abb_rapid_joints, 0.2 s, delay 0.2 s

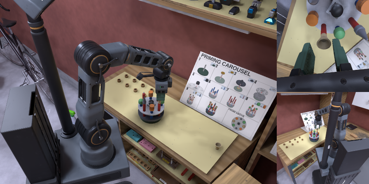R joints -22 2 117 0 61 38, 393 131 187, -1 0 -100, 29 96 0, 36. Torso joints 531. Base. Camera 79 -675 922, 19 74 -64, 97 -26 -2
MoveAbsJ [-21.5,1.9,117.2,0.1,61.2,38.4], vmax, fine, tool0;
g_MoveTo 36.5;
Set_torso [531.2];
Set_base [0.0,0.0,0.0];

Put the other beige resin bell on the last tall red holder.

MoveAbsJ [-11.4,6.7,111.2,0.0,62.5,28.3], vmax, fine, tool0;
g_MoveTo 45.5;
